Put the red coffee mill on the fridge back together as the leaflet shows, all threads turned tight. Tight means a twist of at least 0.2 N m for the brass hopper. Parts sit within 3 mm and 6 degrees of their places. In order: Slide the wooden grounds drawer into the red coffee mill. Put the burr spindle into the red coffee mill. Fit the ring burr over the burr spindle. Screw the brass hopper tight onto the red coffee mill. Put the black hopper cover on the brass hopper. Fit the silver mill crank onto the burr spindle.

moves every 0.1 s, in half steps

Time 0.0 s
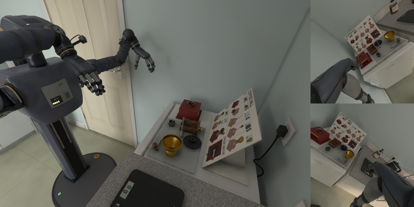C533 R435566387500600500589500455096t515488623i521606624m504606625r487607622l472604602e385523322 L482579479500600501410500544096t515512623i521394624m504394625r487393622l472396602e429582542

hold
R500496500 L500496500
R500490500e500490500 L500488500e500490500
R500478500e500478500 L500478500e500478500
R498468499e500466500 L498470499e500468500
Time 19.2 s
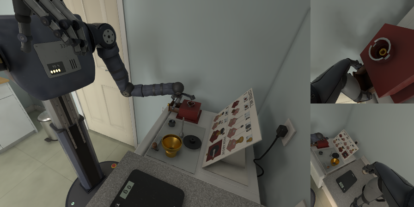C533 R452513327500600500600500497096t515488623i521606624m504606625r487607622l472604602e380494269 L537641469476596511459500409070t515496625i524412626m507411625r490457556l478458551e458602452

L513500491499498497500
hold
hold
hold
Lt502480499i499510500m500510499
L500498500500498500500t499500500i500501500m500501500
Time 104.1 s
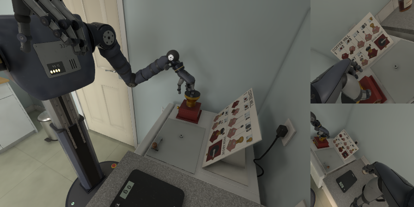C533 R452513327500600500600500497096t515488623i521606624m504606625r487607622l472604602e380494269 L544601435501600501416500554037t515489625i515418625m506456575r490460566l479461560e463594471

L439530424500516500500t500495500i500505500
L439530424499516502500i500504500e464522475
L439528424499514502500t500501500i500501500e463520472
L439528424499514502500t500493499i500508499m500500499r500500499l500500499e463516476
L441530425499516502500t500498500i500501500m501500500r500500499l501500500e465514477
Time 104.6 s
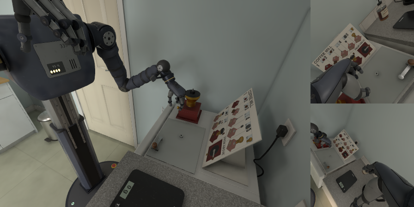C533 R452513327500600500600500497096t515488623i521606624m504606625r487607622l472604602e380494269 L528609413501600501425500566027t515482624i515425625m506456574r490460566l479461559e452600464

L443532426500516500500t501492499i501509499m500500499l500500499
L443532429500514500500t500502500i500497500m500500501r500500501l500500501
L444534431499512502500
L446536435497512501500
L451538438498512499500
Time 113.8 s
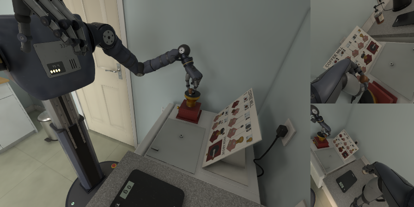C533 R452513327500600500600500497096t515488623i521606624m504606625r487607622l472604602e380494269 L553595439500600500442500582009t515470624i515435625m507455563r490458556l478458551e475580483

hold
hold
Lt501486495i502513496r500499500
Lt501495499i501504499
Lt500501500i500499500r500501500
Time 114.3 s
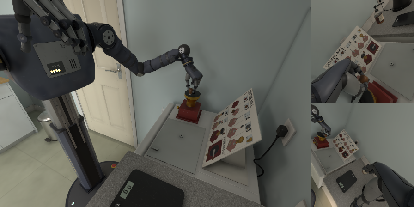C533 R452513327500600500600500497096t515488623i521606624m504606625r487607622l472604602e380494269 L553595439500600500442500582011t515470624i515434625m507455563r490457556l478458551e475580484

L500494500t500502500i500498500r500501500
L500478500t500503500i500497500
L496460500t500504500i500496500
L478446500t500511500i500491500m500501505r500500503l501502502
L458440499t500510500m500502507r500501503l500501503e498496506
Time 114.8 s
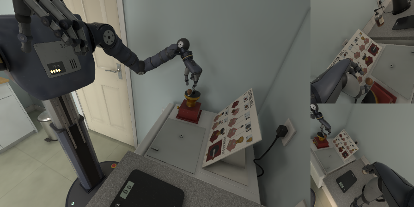C533 R452513327500600500600500497096t515488623i521606624m504606625r487607622l472604602e380494269 L550585439500600500442500582023t515479624i515427625m507456566r490459558l478459552e477578485

L436446500m500502507r500501507l501502505
L420458499t500503500i500498500m500500506l500501503
L416464499e466502524
L423466498m500499503r500500502l500500502e467490533
L439472499r500500502e471482534
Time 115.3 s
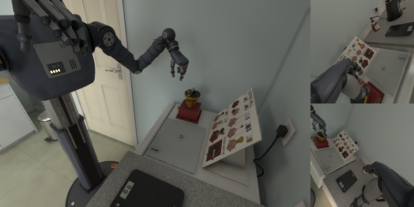C533 R451513327500600500600500497096t515488623i521606624m504606625r487607622l472604602e380494269 L530574438501600500442500582029t515483624i515423625m507456574r490460564l478460557e469579490

L455482500r500500502e478482531
L477492499l501500502e488488519
hold
hold
L500500500
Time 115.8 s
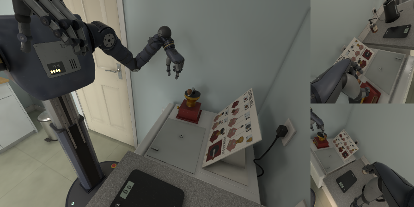C533 R452513327500600500600500497096t515488623i521606624m504606625r487607622l472604602e380494269 L525572438500600500442500582029t515483624i515423625m507456574r490460566l479461559e466576494

L503500499
L519510500500502500500
L539520501500504500500
L558528501500504500500
L566532501500504500500
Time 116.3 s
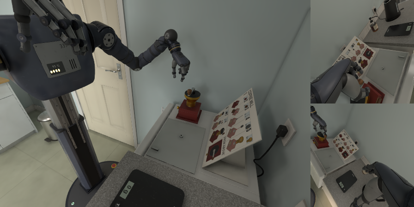C533 R451513327500600500600500497096t515488623i521606624m504606625r487607622l472604602e380494269 L533576438500600500444500583029t515483624i515423625m507456574r490460566l479460559e469575493

L568532501500504500500
L566532501498504499500
L561536501499504497500
L552540500501504498500
L531546500
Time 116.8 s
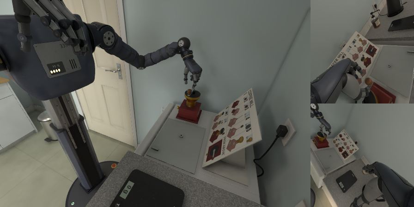C533 R452513327500600500600500497096t515488623i521606624m504606625r487607622l472604602e380494269 L550586439499600500448499585029t515484624i515423625m507456574r490460566l479460559e477571492

L510550499
L500546500
L497534501
L498518499
hold
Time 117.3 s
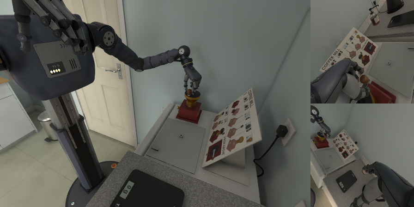C533 R451513327500600500600500497096t515488623i521606624m504606625r487607622l472604602e380494269 L552596439500600500448500585029t515484624i515423625m507456574r490460566l479460559e474575490

hold
hold
Lt500496500i500503500
Lt500495500i500504500
Lt500495500
Lt500496500i500504500
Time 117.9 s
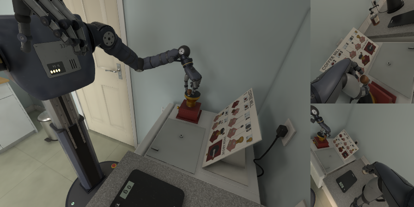C533 R452513327500600500600500497096t515488623i521606624m504606625r487607622l472604602e380494269 L552596439500600500448500585024t515480624i515426625m507456574r490460566l479460559e474575490

Lt500496500
Li500503500
Lt500496500i500503500
Lt500496500i500503500
Lt500496500i500503500
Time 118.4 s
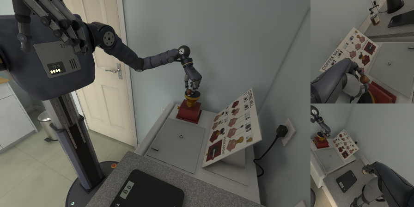C533 R452513327500600500600500497096t515488623i521606624m504606625r487607622l472604602e380494269 L552596439500600500448500585014t515473624i515432625m507456574r490460566l479460559e474575490

Lt500496500i500503500
Lt500496500i500503500
Lt500499500i500503500
Lt500498499
Lt501491497i501508498m500500498r500500498l500500499
Lt501484495i502514496m500500497r500500497l500500497
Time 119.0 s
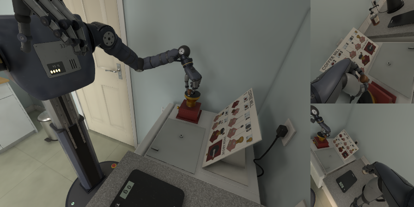C533 R452513327500600500600500497096t515488623i521606624m504606625r487607622l472604602e380494269 L552596439500600500448500585010t515470624i515434625m507456574r490460566l479460559e474575490

Lt501484495i502515495m500500497
L500500500500498500500i502516495m500500497r500500497l501500498
L507500497500490500500m500500497r500500497l501499498
L513498494500480500500t501484496m500500497l501499498
L517498492500474500500m500500497r500500497l500500498
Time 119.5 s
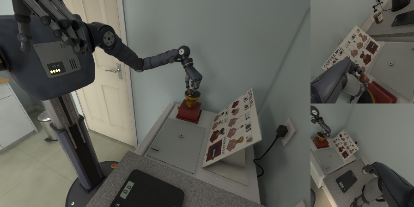C533 R452513327500600500600500497096t515488623i521606624m504606625r487607622l472604602e380494269 L553596438500600500441500581009t515469624i515435625m507456569r490460561l479460555e474575490

L516500494500476500500m500500497l500500498
L507500497500490500500m500500497r500499497l500500498
L497500501498506499500
L491500504498516499500m500500497r500499498l500499498
L487500506500518500500
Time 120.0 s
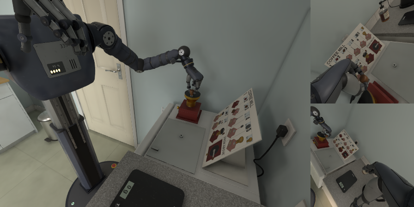C533 R452513327500600500600500497096t515488623i521606624m504606625r487607622l472604602e380494269 L555596438500600499436500577009t515469624i515435625m507456565r490459558l479460552e474576489

L491500504500512500500
Lt501484495m500499499r499499499
hold
hold
Lt500492498i501508498
Lt499500500i500501500m500501500r501500500
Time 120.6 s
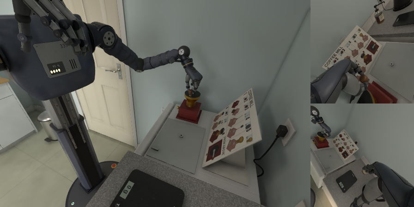C533 R452513327500600500600500497096t515488623i521606624m504606625r487607622l472604602e380494269 L553596438500600499442500581010t515470624i515434625m507455562r490458556l478459551e474575490

L500498500t500502500i500499500
L500494500t500503500i500497500
L500478500t500503500i500496500
L497458501t500509500i500492500m500500503r499501502l500501501
L483440501t500511500i500492500m500501506r499501506l501503503
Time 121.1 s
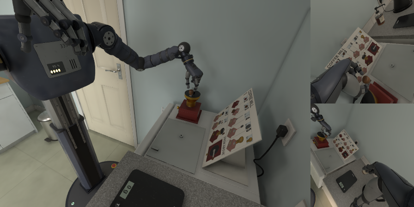C533 R452513327500600500600500497096t515488623i521606624m504606625r487607622l472604602e380494269 L553590438500600499442500581021t515477625i515427625m507456564r490459557l478459552e476574490

L462434500m500502507l500502505
L437442498m499500506l500501503
L420454499i500499500m499499506r500500502l500500502
L416460499r500500502l501500502
L420464499r500500502
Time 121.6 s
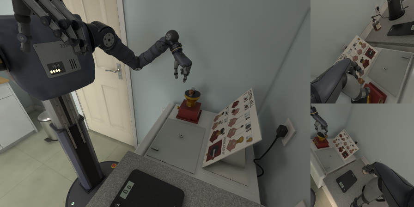C533 R451513327500600500600500497096t515488623i521606624m504606625r487607622l472604602e380494269 L534575438501600499442501581029t515484624i515423625m506456573r490459563l479461557e470574494

L434472499r500500502l501500502
L453482499r500500502l500500502
L477492499
L493498500l500500501
hold
hold
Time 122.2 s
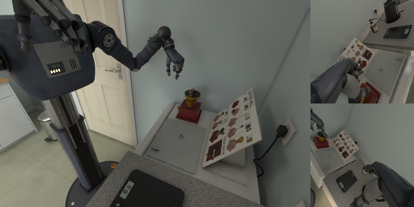C533 R452513327500600500600500497096t515488623i521606624m504606625r487607622l472604602e380494269 L525572437500600500442500581029t515484624i515423625m506456574r490459566l479461559e466576494

L522510500
L546520498500498500500
L562526499502496501500
L570530502503496499500
L573532501501496498500
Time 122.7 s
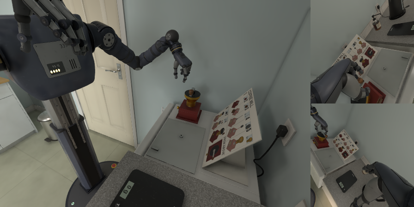C533 R452513327500600500600500497096t515488623i521606624m504606625r487607622l472604602e380494269 L538578437499600501440499580029t515484624i515423625m506456574r490459566l479461559e471573494

L571534500498496499500
L567534500498494499500
L558538501
L538546500501498498500
L514552500
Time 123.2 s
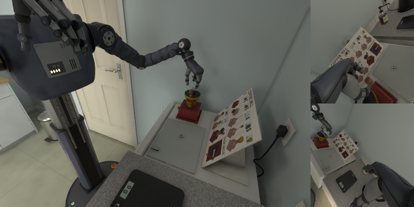C533 R452513327500600500600500497096t515488623i521606624m504606625r487607622l472604602e380494269 L554588438499600500438499578029t515484624i515423625m506456574r490459566l479461559e477571491

L503548499
L498536499
L498518499
L500506500
hold
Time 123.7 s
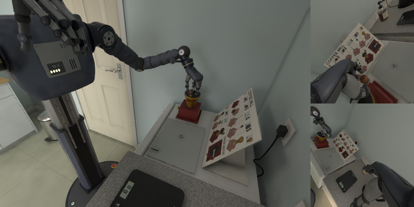C533 R452513327500600500600500497096t515488623i521606624m504606625r487607622l472604602e380494269 L554596438500600500437499578029t515484624i515423625m506456574r490459566l479461559e475574490

hold
Lt500496500i500504500
Lt500495500
Lt500495500i500505500
Lt500495500i500504500
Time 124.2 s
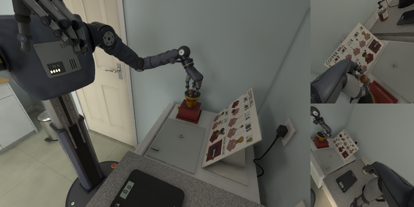C533 R452513327500600500600500497096t515488623i521606624m504606625r487607622l472604602e380494269 L554596438500600500437499578022t515479624i515427625m506456574r490459566l479461559e475575490

Lt500496500i500504500
Lt500496500i500504500
Lt500496500i500504500
Lt500495500i500504500
Lt500495500i500504500
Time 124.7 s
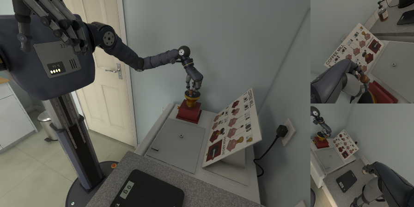C533 R452513327500600500600500497096t515488623i521606624m504606625r487607622l472604602e380494269 L554596438500600500437499578014t515473625i515432625m506456574r490459566l479461559e475575490

Lt500495500i500505500
Lt500500499i500505500
Lt500496499i500504499
Lt501489497i501509497m500500498r500500498l500499498
Lt501482495i502514495m500500497r500500497l501500497
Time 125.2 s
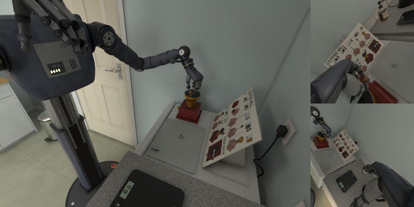C533 R452513327500600500600500497096t515488623i521606624m504606625r487607622l472604602e380494269 L554596438500600500437499578010t515471624i515435625m506456573r490459565l478461558e475574490

L497500501500502500500t501482495i502515495m500500497l501499497
L491500504500512500500t502482495i503516495m500500497r500500497l501499498
L487498506498520499500m500500497r500500497l501499498
Lm500500497l500500498
L500500500500498500500i502516495m500500497r500500497l500500498
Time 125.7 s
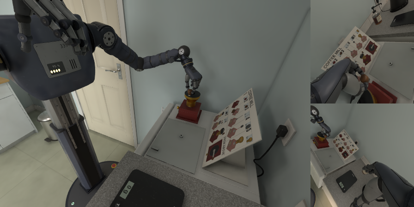C533 R452513327500600500600500497096t515488623i521606624m504606625r487607622l472604602e380494269 L553596439500600500445500583009t515470624i516436625m506456568r490459560l479460554e474574491

hold
Lm500500497r500499497l500499498
hold
Lm500500497r500499498
Lt501487496i501512496
L500498500500498500500t500496499i500504499m500500501r500500501
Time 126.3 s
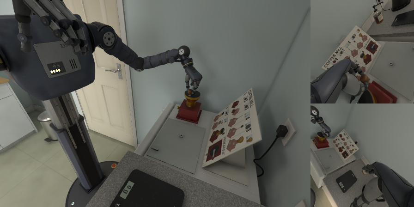C533 R452513327500600500600500497096t515488623i521606624m504606625r487607622l472604602e380494269 L553596439500600500443500582009t515470624i516435625m506456563r490458557l478459552e474574491

Lt500501500i500499500
Lt500502500i501498500
L498496499t500503500i500497500
L498478499t500504500i500496500
L497456501t500512500i500490500m500500504r500500502l500500503
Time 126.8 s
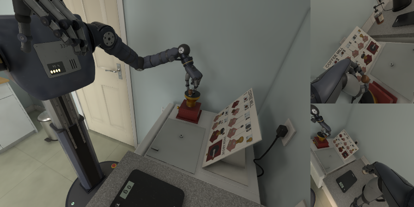C533 R452513327500600500600500497096t515488623i521606624m504606625r487607622l472604602e380494269 L553594438500600500442500582015t515474624i516431625m506456565r490458558l478459552e475574491

L483440501500502500500t500510500i500492500m500500506r500500504l500501503
L463434498m500500506
L439442499m500500505r500500503l501502503
L420454499l501501503
L414462498m500500502r500500502l501501503e465520504
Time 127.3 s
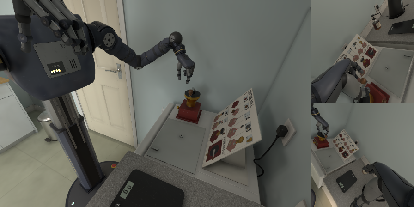C533 R452513327500600500600500497096t515488623i521606624m504606625r487607622l472604602e380494269 L538578438501600500443500582029t515483624i516423625m506456573r490459563l479461557e472572494

L418464498r500500502l500500502e471518501
L434472499501500503500
L453480499i499500500r500501501l500500501
L477490499r500501501l500500501
hold
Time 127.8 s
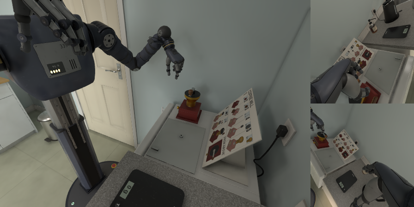C533 R452513327500600500600500497096t515488623i521606624m504606625r487607622l472604602e380494269 L525572437500600500443500582029t515484624i515423625m506456574r490460565l479461559e466575495

hold
hold
hold
hold
hold
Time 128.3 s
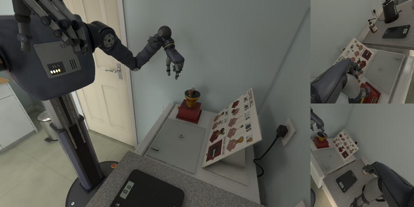C533 R452513327500600500600500497096t515488623i521606624m504606625r487607622l472604602e380494269 L525572437500600500443500582029t515484624i515423625m506456574r490460566l478461559e466575495

hold
hold
hold
hold
hold
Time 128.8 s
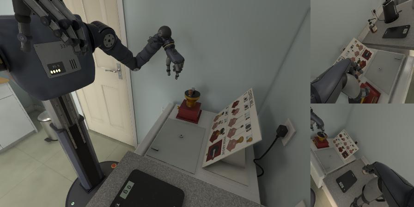C533 R452513327500600500600500497096t515488623i521606624m504606625r487607622l472604602e380494269 L525572437500600500443500582029t515484624i515423625m506456574r490460566l478461559e466575495

done
